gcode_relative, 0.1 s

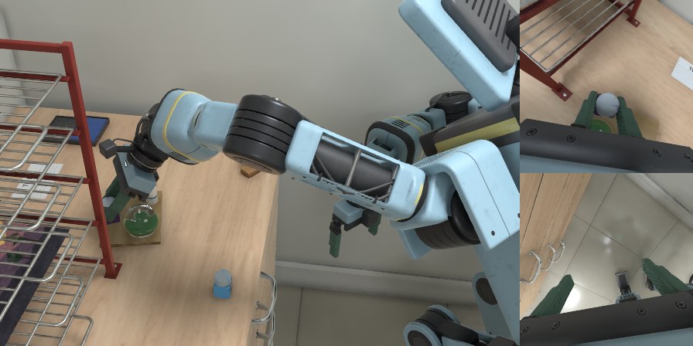R 399 154 527, 0 0 -100, 0 -100 0, 110. L 630 620 699, 18 59 -79, 96 -29 0, 30. Camera -257 936 1492, 62 -48 -62, -60 -80 1

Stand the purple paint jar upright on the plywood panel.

T2 G91 G1 X0.4 Y1.7 Z-9.5 A0.0 B0.0 C0.0 S0.0
